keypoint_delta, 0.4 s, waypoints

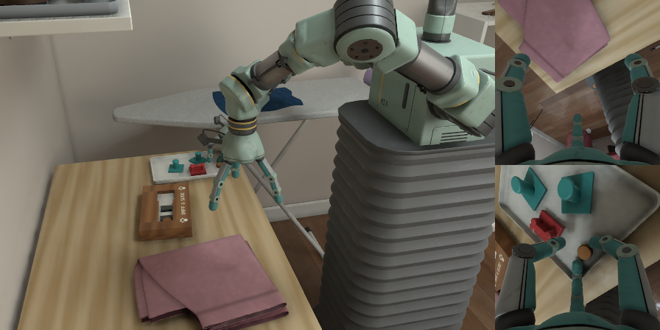R -97 762 1395, -48 87 -15, 83 50 26, 42, tips 0 -29 147, 25 14 147, -26 14 147. L -8 549 869, 0 100 0, -21 0 98, 142, tips 0 82 147, 71 -41 147, -71 -41 147. Base. Camera 1568, 0 49 87, 100 -1 0

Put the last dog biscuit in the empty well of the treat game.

R499503500520511506481487494t500513500i489494500m512494500 L499500500 B500500500
